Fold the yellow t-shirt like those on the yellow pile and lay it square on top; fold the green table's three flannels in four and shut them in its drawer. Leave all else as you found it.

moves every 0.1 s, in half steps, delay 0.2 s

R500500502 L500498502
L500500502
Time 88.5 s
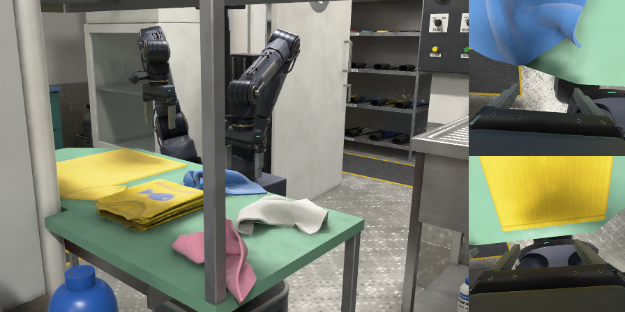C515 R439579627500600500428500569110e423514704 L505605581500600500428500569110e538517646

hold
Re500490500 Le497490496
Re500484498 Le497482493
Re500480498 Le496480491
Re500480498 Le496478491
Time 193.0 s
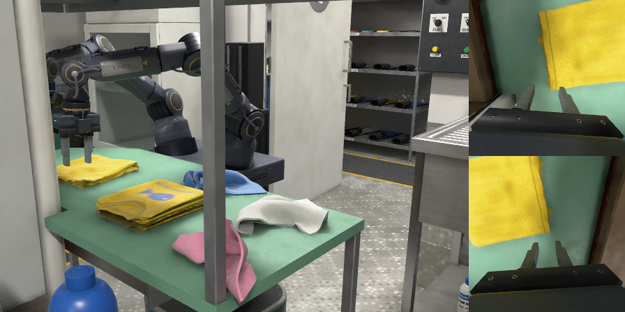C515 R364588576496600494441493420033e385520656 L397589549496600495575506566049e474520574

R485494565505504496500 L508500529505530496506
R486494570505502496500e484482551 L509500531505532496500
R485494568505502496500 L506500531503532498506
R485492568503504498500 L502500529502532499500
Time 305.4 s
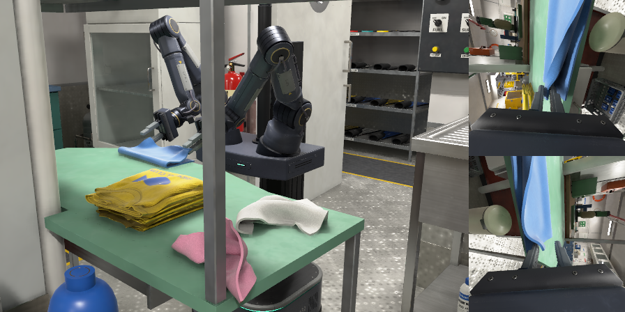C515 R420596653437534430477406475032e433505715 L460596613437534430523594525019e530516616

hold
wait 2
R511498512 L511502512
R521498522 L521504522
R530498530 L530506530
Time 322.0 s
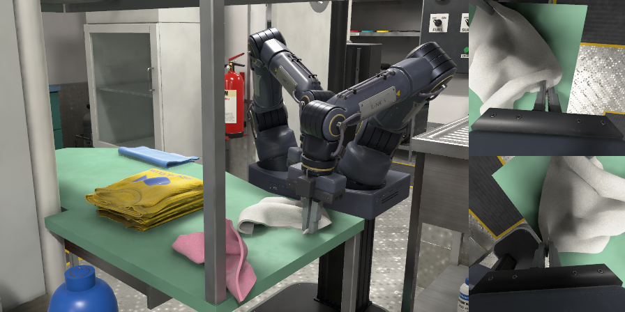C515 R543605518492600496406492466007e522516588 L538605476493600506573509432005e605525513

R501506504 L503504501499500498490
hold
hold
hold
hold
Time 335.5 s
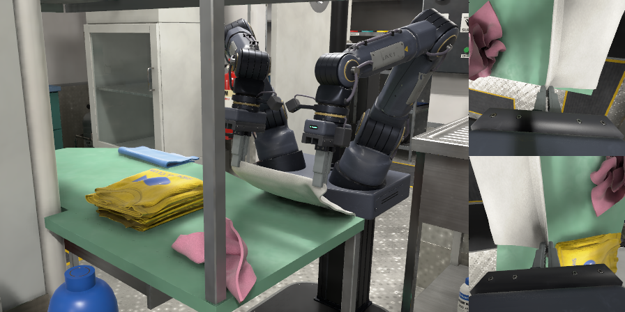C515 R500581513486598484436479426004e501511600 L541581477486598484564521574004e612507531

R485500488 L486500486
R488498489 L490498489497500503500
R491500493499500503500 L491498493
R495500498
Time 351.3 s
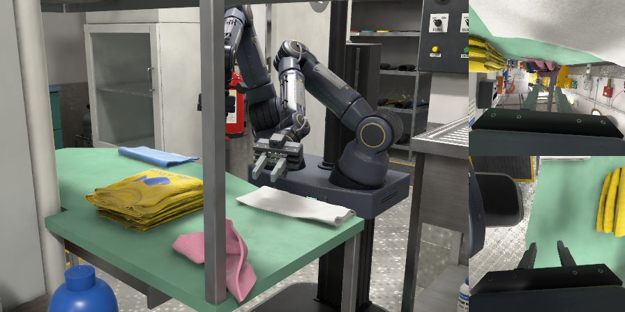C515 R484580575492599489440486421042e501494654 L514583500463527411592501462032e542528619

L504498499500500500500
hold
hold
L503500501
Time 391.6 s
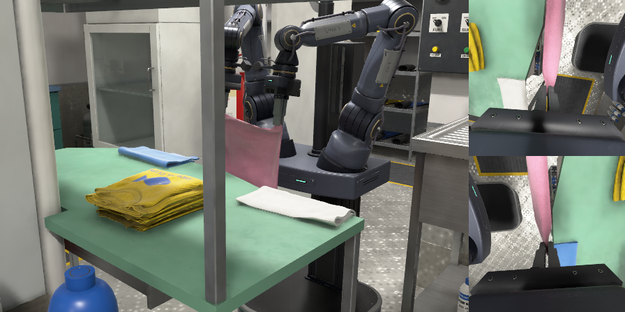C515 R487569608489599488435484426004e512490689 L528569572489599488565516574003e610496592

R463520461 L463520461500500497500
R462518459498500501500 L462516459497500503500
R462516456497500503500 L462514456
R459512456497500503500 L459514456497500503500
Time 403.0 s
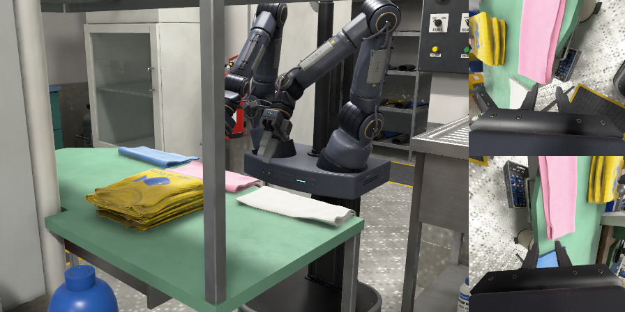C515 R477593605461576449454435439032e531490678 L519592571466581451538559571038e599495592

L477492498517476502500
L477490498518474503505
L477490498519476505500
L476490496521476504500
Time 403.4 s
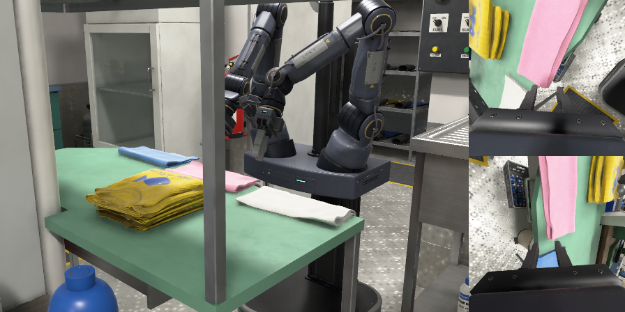C515 R477593605461576449454435439032e531490678 L513590570473586457521549585043e594497589

L475490497521474504500
L475490497518474503505
L475490497518474503500
L476492499518474503500
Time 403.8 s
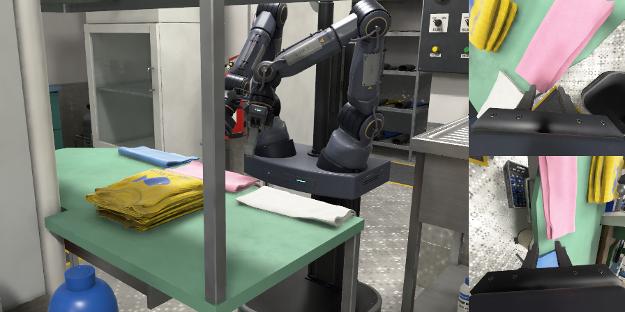C515 R477593605461576449454435439032e532490679 L508588569478591465505536593048e591498587

L476492499518474503500
L475496497517474502504
L475500497516472500500
L476504499513470497500
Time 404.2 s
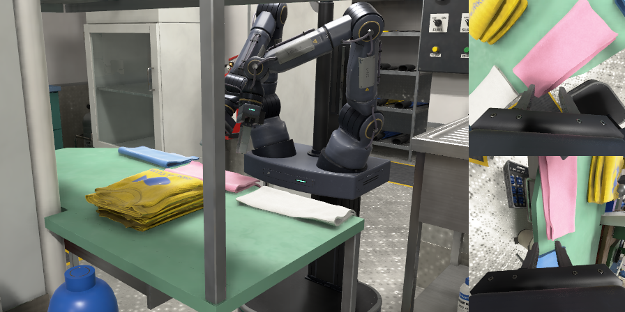C515 R477593605461576449454435439032e532490679 L503587568482595475485523596052e586500584

L476506499510470497500
L476506499510470497503
L477506500512470498500
L474506500513470497500
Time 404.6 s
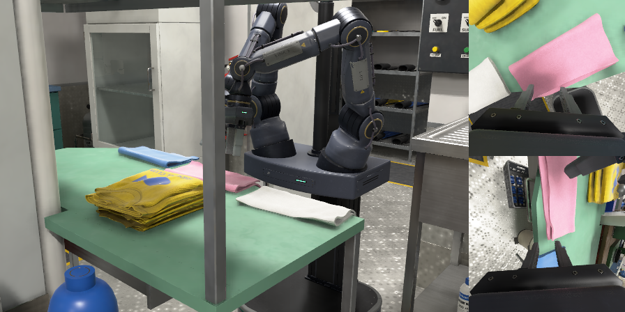C515 R477593605461576449454435439032e532490679 L497588568489598481464514592055e578503582

L474504500513470497500
L474506500510470497503
L474506500510470497500
L474506500512470498500
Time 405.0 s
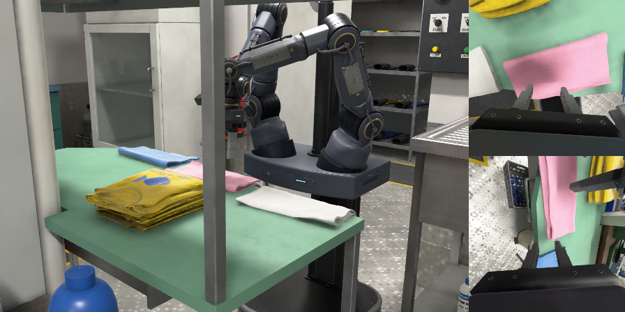C515 R477593605461576449454435439032e532490679 L490590568496599489441506581058e568508581

L476504499512472498500
L480504501510476497500
L486512501509480498500
L490520500504484499500
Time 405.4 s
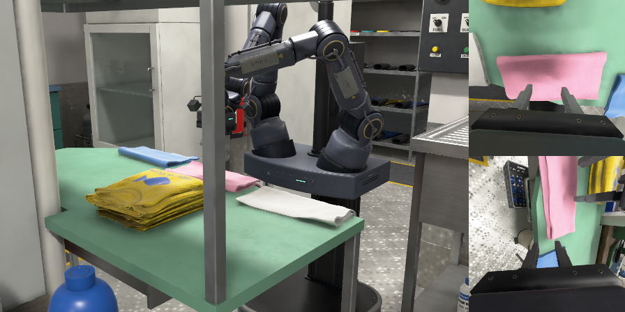C515 R477593605461576449454435439032e532490679 L485591567500600497426502567058e560513580

L494528499
L497534503501498502500
L501534502
L501526502500500500500
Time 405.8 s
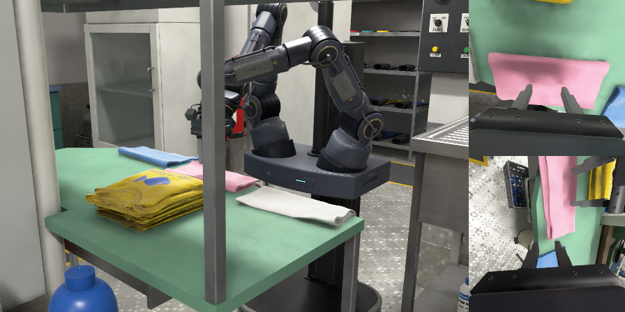C515 R477593605461576448454435439032e532490679 L483596567501600500421501561058e558516579

L500514500
hold
hold
hold
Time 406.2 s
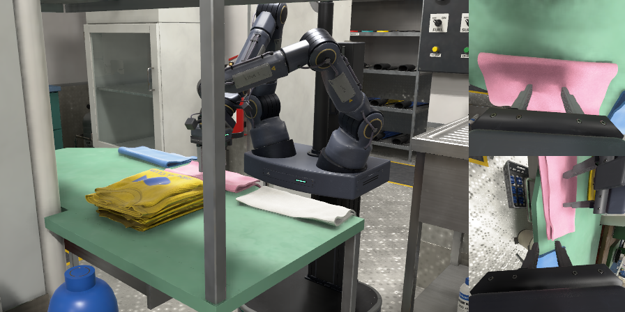C515 R477593605461576448454435439032e532490679 L483601567500600500421500561058e556517578

L503502500
L503506500
L503506500
hold
hold
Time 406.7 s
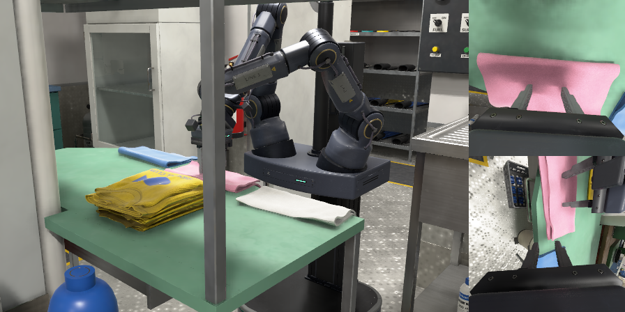C515 R477593605461576448454435439032e532490679 L483602567500600500421500561058e556517578

hold
L501500502
L501502502
L501504502
L501506502
L501506502
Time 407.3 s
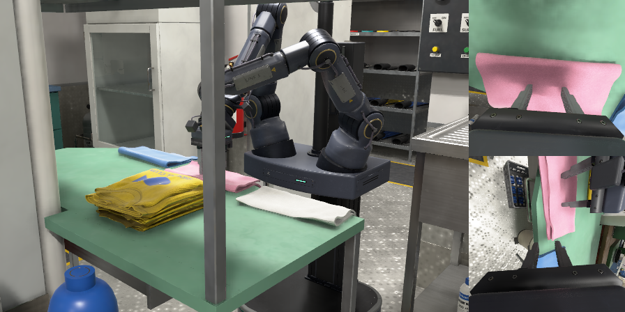C515 R477593605461576448454435439032e532490679 L483603567500600500421500561058e556518578

L501506502
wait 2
L501504502500500500496
hold
L501506502
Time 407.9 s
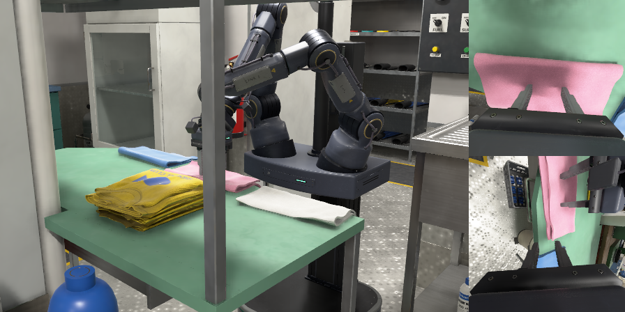C515 R477593605461576448454435439032e532490679 L483604567500600500421500561058e556518578

hold
hold
hold
L503504500500500500496
hold
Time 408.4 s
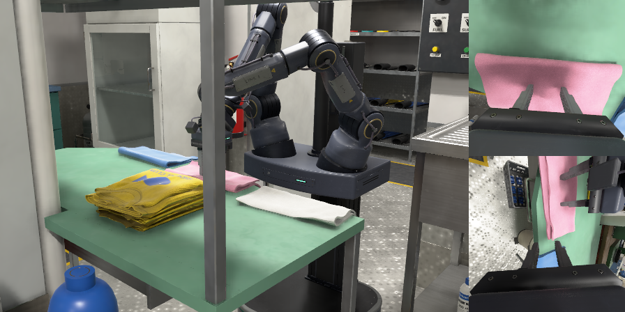C515 R477593605461576448454435439032e532490679 L483604567500600500421500561055e556518578

hold
L501506502
L501506502500500500496
hold
L503504500
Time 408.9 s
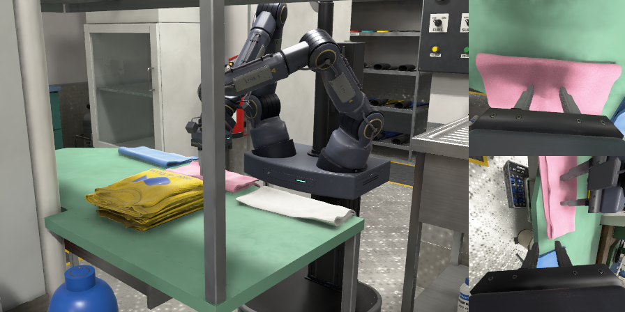C515 R477593605461576448454435439032e532490679 L483604567500600500421500561048e556518578

hold
L503506500500500500496
hold
hold
hold
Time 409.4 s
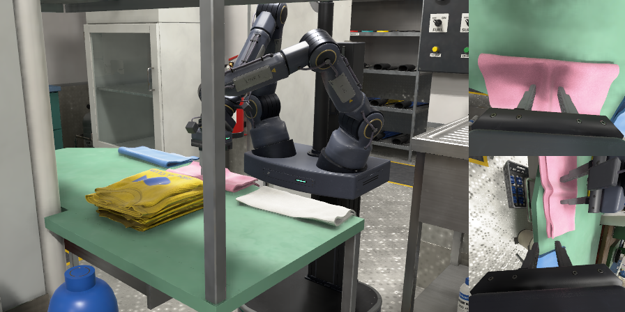C515 R477593605461576448454435439032e532490679 L483604567500600500421500561044e556518578

L501504502500500500496
hold
L501506502
hold
L503504500500500500496
hold
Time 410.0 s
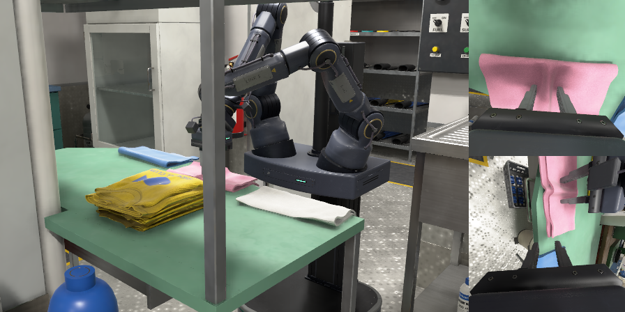C515 R477593605461576448454435439032e532490679 L483604567499600500421500561041e556518578

L501506502
hold
L501506502502500499497
L501506502502500499497
hold
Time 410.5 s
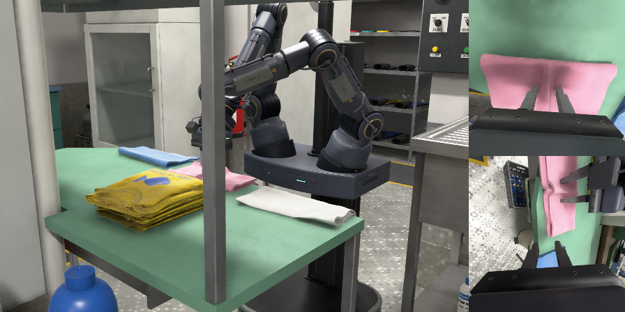C515 R477593605461576448454435439032e532490679 L483604567500600500421500561035e556518578

hold
L503504500500500500495
hold
L501506502
hold
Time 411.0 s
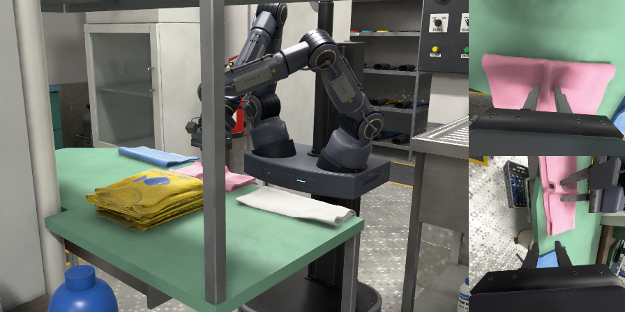C515 R477593605461576448454435439032e532490679 L483604567500600500421500561030e556518578

L501504502500500500496
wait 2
L503506500
L503506500499500498496
hold
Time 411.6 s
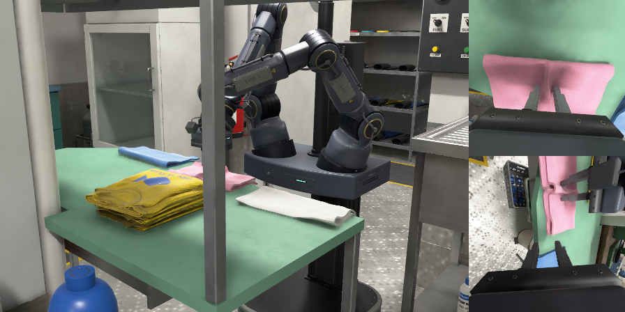C515 R477593605461576448454435439032e532490679 L483604567500600500421500561027e556518578

hold
L501504502
L501504502500500500495
hold
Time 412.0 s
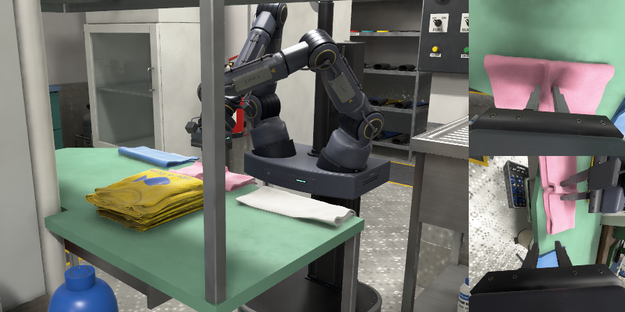C515 R477593605461576448454435439032e532490679 L483604567500600500421500561024e556518578

L504506502
hold
L501504502500500500495
hold
L503506500
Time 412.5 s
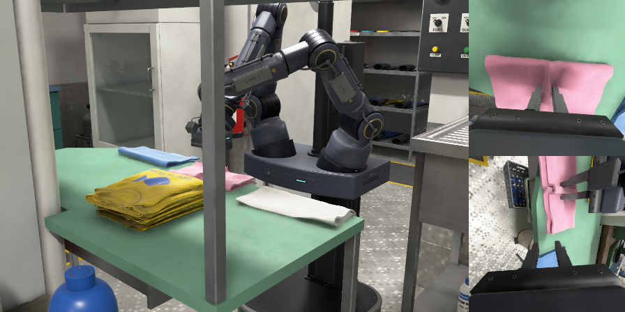C515 R477593605461576448454435439032e532490679 L483604567500600500421500561021e556518578

hold
L504506502500500500494
hold
hold
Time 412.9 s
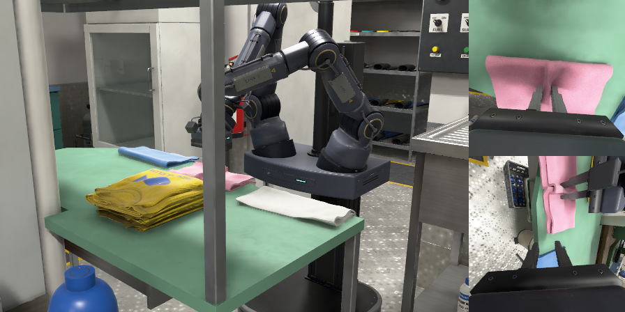C515 R477593605461576448454435439032e532490679 L483604567500600500421500561014e556518578

hold
L503504500502500499495
hold
L503506500500500500494
L503506500499500498494
